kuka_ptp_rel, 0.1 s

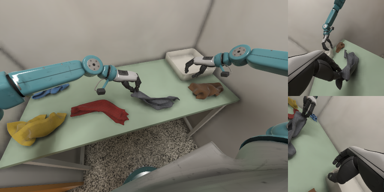R joints 48 90 -55 95 130 -30 -53, 500 -461 907, 23 13 -96, 84 48 26, 30, tips 15 25 124, 21 69 125, 4 69 125. L joints 97 11 -101 76 127 -35 -50, 496 -118 913, -1 -25 -97, 5 97 -25, 0, tips 14 -39 125, 22 -53 126, 4 -51 125. Torso joints 257. Base. Head -22 52. Camera 158 -28 1304, 57 -23 -79, -38 -93 0

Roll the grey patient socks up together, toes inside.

R: PTP_REL {A1 0.00, A2 0.01, A3 0.00, A4 0.04, A5 -0.04, A6 0.02, A7 0.05}
R: GRIP(29.8)
L: PTP_REL {A1 -0.67, A2 -0.29, A3 0.28, A4 -1.94, A5 -0.03, A6 -1.42, A7 -1.23}
